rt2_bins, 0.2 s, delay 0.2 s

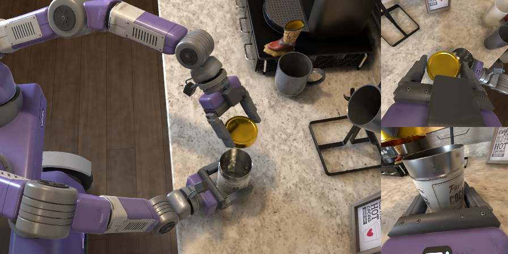R 675 -184 43, 89 44 -14, 44 -90 0, 81. L 684 -123 163, 45 -54 -71, -75 -66 4, 84. Camera 511 -663 1099, 5 51 -86, 100 -9 0

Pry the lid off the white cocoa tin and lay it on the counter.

0 128 128 128 128 128 128 63 133 149 100 129 127 131 54
